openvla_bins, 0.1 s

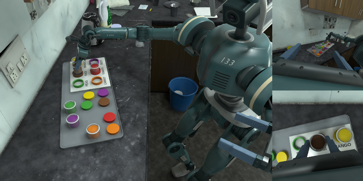R -335 -145 1228, -44 74 51, -23 -65 73, 54. L 227 92 511, -79 -35 50, 61 -40 68, 110. Base. Camera 1652, -1 -74 -67

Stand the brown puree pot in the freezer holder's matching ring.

127 132 131 128 128 128 121 128 128 128 128 128 128 255 128 128 128
